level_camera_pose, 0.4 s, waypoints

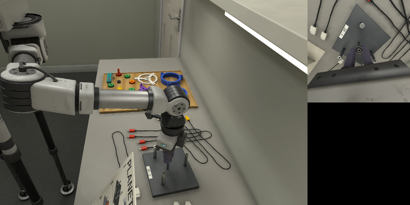R 62 564 478, -1 100 0, 45 0 89, 21. Base. Camera 641, 1 59 81, 100 -2 0
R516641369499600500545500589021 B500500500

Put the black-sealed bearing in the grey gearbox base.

R515646370499600500546500589000
